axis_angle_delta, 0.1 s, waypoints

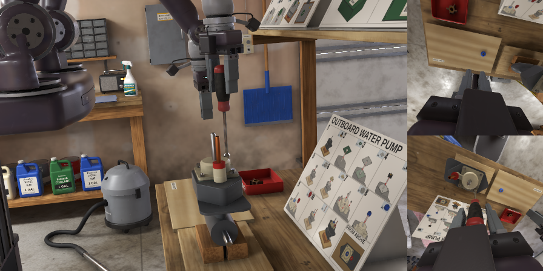R 446 -63 390, 0 -1 -100, -51 86 -1, 47. L 437 185 284, 1 0 -100, 0 -100 0, 19. Base. Camera 267 -1110 533, 12 97 -23, 99 -14 -7

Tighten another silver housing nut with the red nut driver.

right position: -0.1 0.0 0.0; rotation: 0.57 0.18 0.80 0.6; gripper: 4.8
left position: 0.0 0.0 0.0; rotation: 0.60 0.46 -0.65 0.4
base: 0.1 0.0 0.0
